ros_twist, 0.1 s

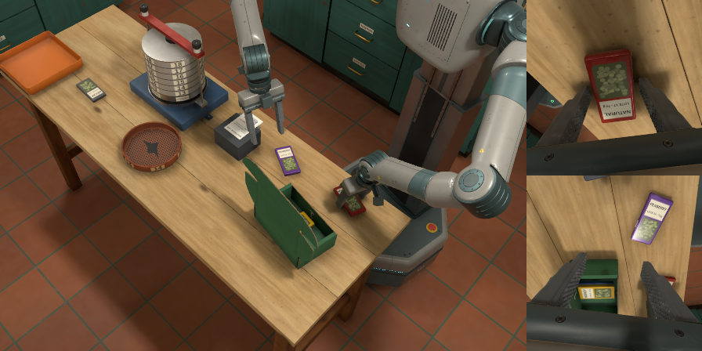R 580 -136 197, 0 26 -97, -99 16 4, 80. L 427 116 16, -5 -23 -97, 98 -20 0, 72. Base. Camera 1237 699 1420, -36 -47 -80, -81 59 2

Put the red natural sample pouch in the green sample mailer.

right_twist: {linear: {x: 0.000, y: 0.000, z: 0.000}, angular: {x: 0.00, y: 0.00, z: 0.00}}
right_gripper: {position: 0.080}
left_twist: {linear: {x: -0.001, y: 0.004, z: 0.003}, angular: {x: 0.00, y: 0.03, z: 0.00}}
left_gripper: {position: 0.069}
cmd_vel: {linear: {x: 0.000, y: 0.000}, angular: {z: 0.00}}
